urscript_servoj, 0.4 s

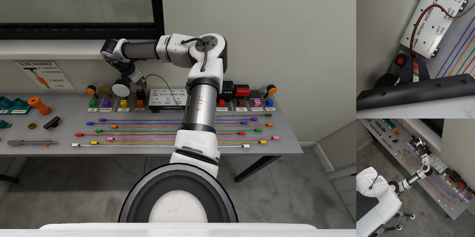R joints 18 105 -104 90 -93 86 -60, 797 178 949, 24 -26 -94, -75 -66 0, 13. Torso joints 669. Base. Head 0 55. Camera 242 0 1449, 57 0 -82, 0 -100 0
servoj([0.3208, 1.8280, -1.8124, 1.5761, -1.6305, 1.5074, -1.0498])
rq_move(226)
set_torso([0.669])
set_base([0.000, 0.000, 0.0000])
set_head([0.0001, 0.9591])

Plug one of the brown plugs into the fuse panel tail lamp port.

servoj([0.2880, 1.8026, -1.9817, 1.5654, -1.8923, 1.4082, -1.0983])
rq_move(254)
set_head([-0.0021, 0.9586])
